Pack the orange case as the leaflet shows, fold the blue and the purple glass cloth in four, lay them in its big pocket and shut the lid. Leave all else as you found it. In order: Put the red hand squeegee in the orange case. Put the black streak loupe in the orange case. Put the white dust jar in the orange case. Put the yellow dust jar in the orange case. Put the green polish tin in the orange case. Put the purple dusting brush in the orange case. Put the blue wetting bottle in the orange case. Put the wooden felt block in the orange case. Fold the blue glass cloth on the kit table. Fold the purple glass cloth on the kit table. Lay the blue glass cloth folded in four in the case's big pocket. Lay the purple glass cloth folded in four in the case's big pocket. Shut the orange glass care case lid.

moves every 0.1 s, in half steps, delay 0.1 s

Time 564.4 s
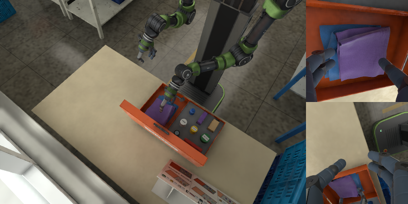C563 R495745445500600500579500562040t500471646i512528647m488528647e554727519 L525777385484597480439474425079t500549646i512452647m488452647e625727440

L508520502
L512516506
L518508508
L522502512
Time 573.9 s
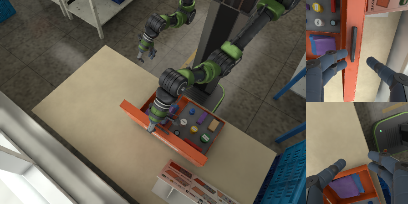C563 R495745445500600500579500562040t500471646i512528647m488528647e554727519 L509703326498600497441496420033t500526646i512475647m488475647e578687393

L510536510t500496499i500503499m500503499
L510538510t500491497i500507498m500508498
L508534508t500497500i500504500m500504500
L506524506m500503501
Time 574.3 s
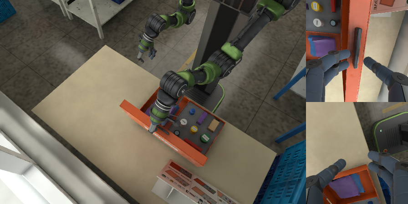C563 R495745445500600500579500562040t500471646i512528647m488528647e554727519 L510709327498600497441496420021t500519644i512481645m488480646e580690395

Lt500497500i500503500m500502500
Lt500500501i500500501m500501501
L502500502t500495499i500504499m500505499
Lt500502501i500499501m500500501
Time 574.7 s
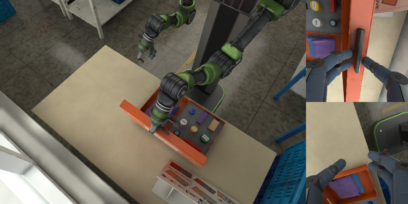C563 R495745445500600500579500562040t500471646i512528647m488528647e554727519 L511711328498600497441496420018t500517645i512483646m488482646e581692396

hold
Lt500501500i500499500m500500501
Lt500495499i500504499m500504499
L502498502t500499500i500501500m500502500
Lt500495499i500505499m500505498
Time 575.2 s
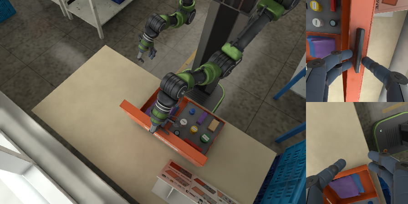C563 R495745445500600500579500562040t500471646i512528647m488528647e554727519 L511711328498600497441496420014t500516645i512484646m488485647e581692396

Lt500492497i500508498m500508497
Lt500499500i500501500m500502500
Lt500497499i500502499m500503499
hold
Lt500497499
